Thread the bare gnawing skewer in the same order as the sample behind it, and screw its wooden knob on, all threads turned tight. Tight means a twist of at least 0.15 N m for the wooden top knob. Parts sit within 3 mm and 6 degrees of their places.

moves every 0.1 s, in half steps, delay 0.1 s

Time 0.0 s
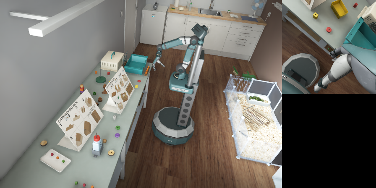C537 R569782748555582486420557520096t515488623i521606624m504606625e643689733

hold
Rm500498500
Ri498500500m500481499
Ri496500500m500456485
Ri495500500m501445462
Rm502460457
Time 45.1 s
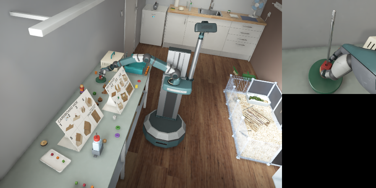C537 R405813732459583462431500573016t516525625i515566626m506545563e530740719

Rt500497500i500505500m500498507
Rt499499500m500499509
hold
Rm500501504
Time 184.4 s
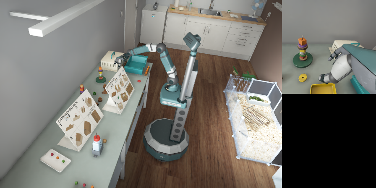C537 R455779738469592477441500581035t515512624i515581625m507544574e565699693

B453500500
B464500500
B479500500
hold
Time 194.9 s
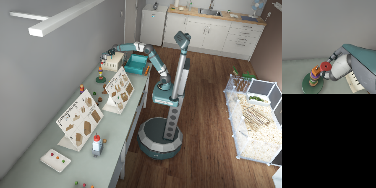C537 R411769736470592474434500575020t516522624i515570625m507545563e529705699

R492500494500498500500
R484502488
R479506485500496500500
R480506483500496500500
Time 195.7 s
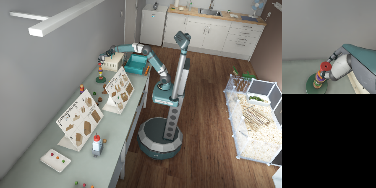C537 R406772732471592473432500573020t516522624i515570625m507545563e525708698

R500514497
R500514500
R500518500
R500522500
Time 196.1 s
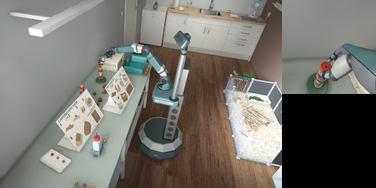C537 R406776732471592473432500573020t516522624i515570625m507545563e524709699

R500520500
R500514500t501510498i501490498
Rt500503499i500497499
R500502500t500499500i500501500
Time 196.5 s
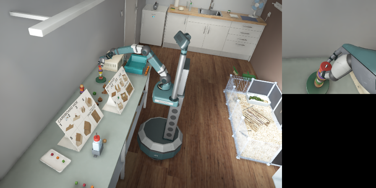C537 R406779732471592473432500573021t516522624i515571625m507545563e524710699

Rt500497500i500503500
Rt500495500i500505500
Rt500493500i500508500m500499505
Rt500495500i500505500m500498507
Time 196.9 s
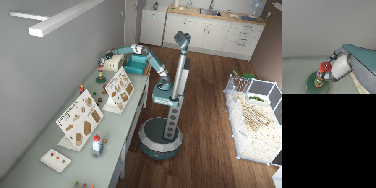C537 R406779732471592473432500573028t515517624i515576625m507544564e524710699

Rm500499508
Rm499500506
Rm499501504
hold
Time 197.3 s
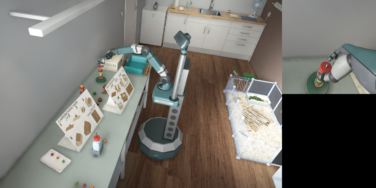C537 R406779732471592473432500573032t515514624i515579625m506543573e524710699

hold
R508488506500502500500t500501500m500500501
R518472516500504500500
R532454531500506500500
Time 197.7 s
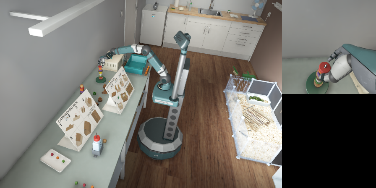C537 R407776733471592473433500574031t515515624i515579625m506544574e525708699

R544442535500508500500i500499500
R547436500500502500500t500505500i500495500m500500499
R545438456500496500500t500501500i500499500m501500500
R537448426500490500500t500506499i500495499m500500499
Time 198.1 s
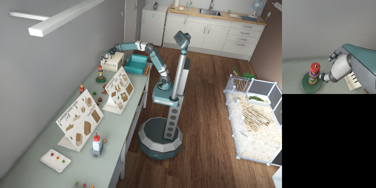C537 R417763733470592474434500575027t516517624i515576625m506544574e536700696

R529458410500488500500t500499500i500501500m500500501
R525464402498486499500i500501500
R523468398498486499500
R523470398497486500500t500499500
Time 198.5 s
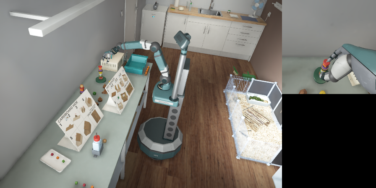C537 R423755713472592471427500568028t515517624i515576625m506544574e546694688

R521470397497486500500
R521472394497484500500
R521474394496484502500
R521476394496484502500
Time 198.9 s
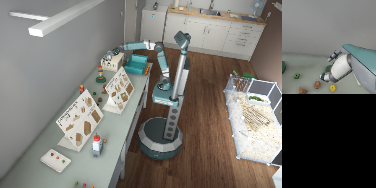C537 R428749690475591466420500559028t515517624i515577625m506544574e554691683

R523478395496484502500
R521482394496484502500
R521482394496484502500
R522486392494484501500
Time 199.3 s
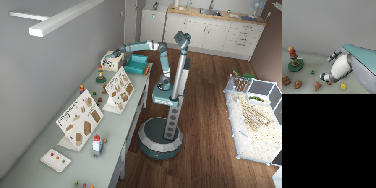C537 R433744668478589461413500549028t515517624i515577625m506544574e559689679

R523490391493484502500
R522492389495484504500
R522496392496482502500
R521500391494482501500
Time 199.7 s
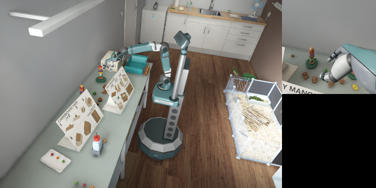C537 R438742645481587455407500538028t515517624i515577625m506544574e562689677

R521504391493484502500
R521508391493484502500
R521512391494484501500
R518518391494484501500
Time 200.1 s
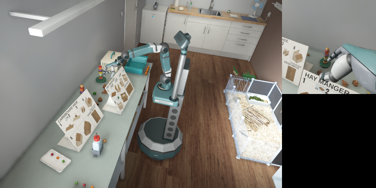C537 R442744622486585450403500526028t515517624i515577625m506544574e560689673

R518524391494484501500
R518528394493486502500
R517532396493486502500
R514538396494486501500
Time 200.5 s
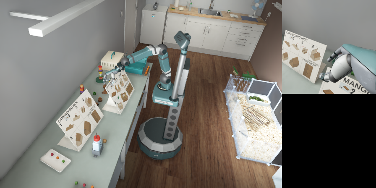C537 R446750599491583445401500515028t515517624i515577625m506544574e556691668

R513540398493488500500
R512546402493488500500
R513548405494488501500
R513552405494488501500
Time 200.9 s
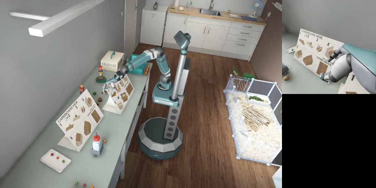C537 R448760578497581441400500505028t515517624i515577625m506544574e548695659

R512554407494490501500
R511558411494490501500
R511562414494490501500
R511564414496492499500
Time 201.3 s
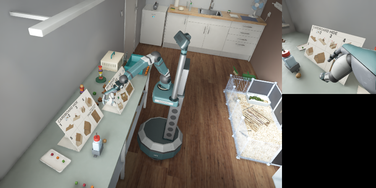C537 R450773558501579438400500498028t515517624i515577625m506544574e541703648

R510566416496492499500
R508568419497492500500
R509570420497492500500
R508572422497492500500
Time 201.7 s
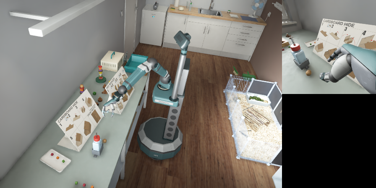C537 R452788540506578437400500491028t515517624i515577625m506544574e535714635

R507572426497492500500
R508572432497494500500
R507568440497494500500
R504554458
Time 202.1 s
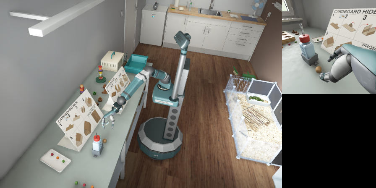C537 R454803524509577437401500486028t515517624i515577625m506544574e530728625

R501538476499498502500
R502518491
R501504498
R500500500500500500500
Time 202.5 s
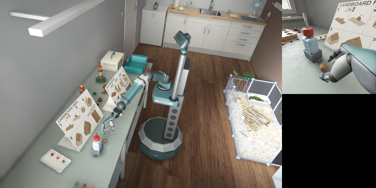C537 R454808521510577436401500485028t515517624i515577625m506544574e529733622

R500500500
R500500500
R493504492
R485512479
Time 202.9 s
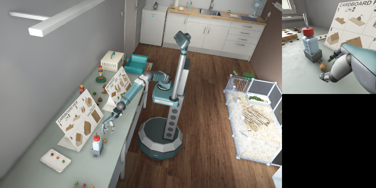C537 R454809520510577436401500484028t515517624i515577625m506544574e529734622

R476524468
R474532464
R481538476
R491540488
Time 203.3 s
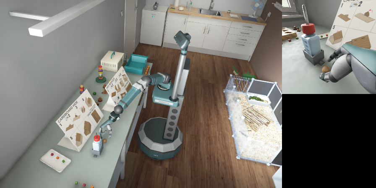C537 R449816514510577437401500484028t515517624i515577625m506544574e526748617

R497534498
R498528499
R499514502
hold
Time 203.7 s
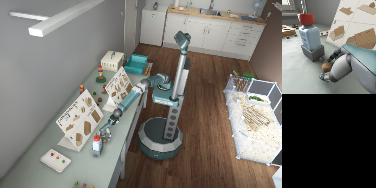C537 R448822513510577437401500484028t515517624i515577625m506544574e525752617

hold
R500500500t500506500i500494500
Rt500512500i500488500
Rt500512500i500489500
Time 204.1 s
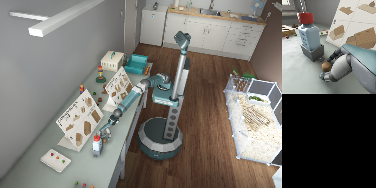C537 R448822513510577436401500484020t515522624i515571625m506544574e525752617

Rt500511500i500489500
Rt500501499i500497499m500500499
Rt500505498i501493498m500500497
Rt501511496i502488496
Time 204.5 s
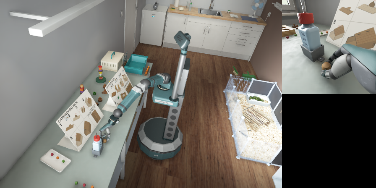C537 R448822513510577436401500484015t515525624i515566625m506544573e525752617

Rt501512497i502489497m500500497
Rt501514497i502488497m500500497
Rm500500497
Rm500500497
Ri501487496m500500497
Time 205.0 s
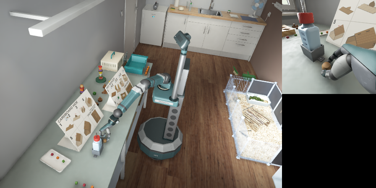C537 R448822513510577436401500484013t515527624i516566625m506544569e525752617

hold
R500496500t501512497m500500497
R500484500
R499468504t501513497m500500497
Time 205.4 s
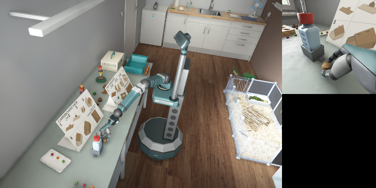C537 R448820513510577436401500484013t515526624i515566625m506544565e525751617

R496448519500502500500
R488432536500504500500
R483422554500506500500
R479420566500508500500
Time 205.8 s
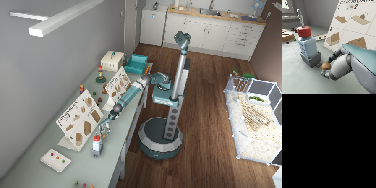C537 R446807521508576436401500487013t515526624i515566625m506544563e526738622

R478422573501510498500
R476424577501510498500
R475428578500510500500
R474430583500510500500
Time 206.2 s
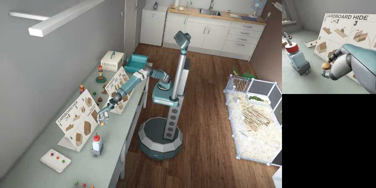C537 R441790537503576435400500495013t515526624i515566625m506544563e528722632

R476430584501512498500
R474432585501512498500
R476436587502512501500
R475438588502512501500
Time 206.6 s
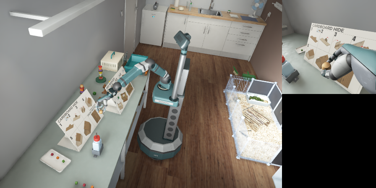C537 R435775556497576435400500504013t515526624i515566625m506544563e532711643

R475440591500514500500
R477444592501514498500
R477448595501514498500
R476452597500514500500
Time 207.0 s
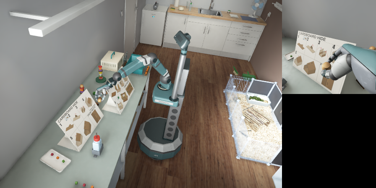C537 R430763576491576436401500515013t515526624i515566625m506544563e536703653

R478454598500514500500
R478456601500516500500
R479462603500516500500
R480466605501516498500
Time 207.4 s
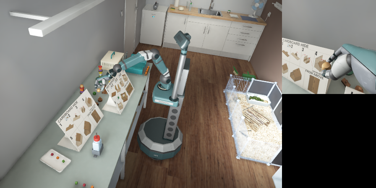C537 R426754597483576437404500526013t515526624i515566625m506544563e541698662

R482470606501516498500
R482474609500518500500
R484480610500518500500
R485484611502518501500
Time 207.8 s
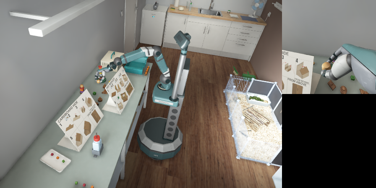C537 R422748620475576440408500539013t515526624i515566625m506544563e545694669

R487490612502518501500
R487494612500520500500
R487496612501520498500
R489500613501520498500
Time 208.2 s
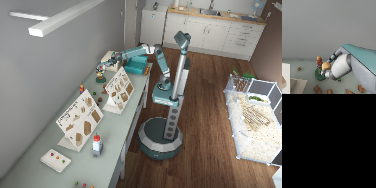C537 R419746644467576445414500552013t515526624i515566625m506544563e548693675

R491504613500520500500
R493508614502520501500
R493512614502520501500
R493516611500520500500
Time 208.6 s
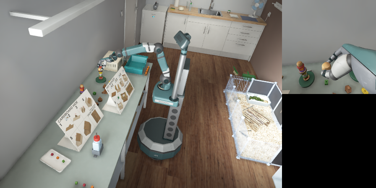C537 R417748668459576450423500564013t515526624i515566625m506544563e549692679

R494518612501520498500
R495520611501518498500
R495522611500518500500
R495526611502520501500
